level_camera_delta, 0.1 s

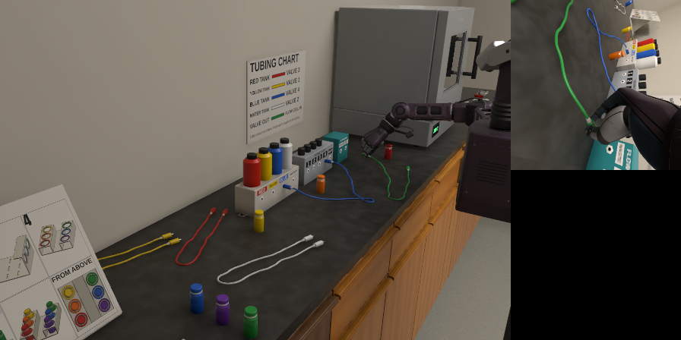R 433 591 1760, -22 86 45, -76 13 -63, 2, tips 13 29 104, 13 50 106, 6 37 55, -9 35 49, -18 34 44. Base. Camera 653, 0 35 94, 100 -1 0

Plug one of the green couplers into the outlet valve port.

R453498477503481499498t500507498i501493497m500500501r500500500l500500500 B500500500
